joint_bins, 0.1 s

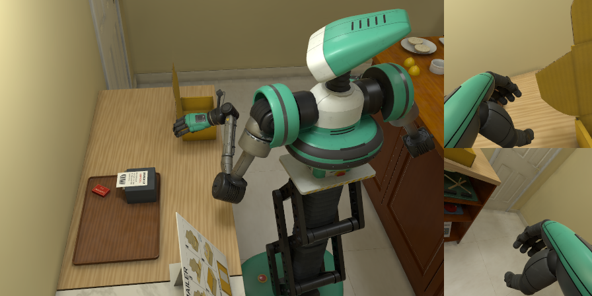R joints -15 33 23 121 64 -66 -30, 411 -319 1023, 22 13 -97, 84 48 26, 42, tips 15 19 124, 21 75 126, 4 75 126, -13 75 122, -27 77 110. L joints -9 28 -7 126 -37 -98 97, 395 405 1025, 41 34 -84, -3 -92 -38, 57, tips 15 -11 124, 21 -83 125, 4 -83 125, -12 -84 121, -27 -86 109. Torso joints 397. Base. Camera -939 700 2126, 71 -24 -66, -32 -95 0

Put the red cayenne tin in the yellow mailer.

128 128 128 128 128 128 128 110 128 128 128 128 128 128 128 128 128 128 128 128 128 128 128 121 130 142 130 135 129 127 153 128 128 128 128 128 128 128 128 128 128 128 128 128 128 128 128 128 128 128
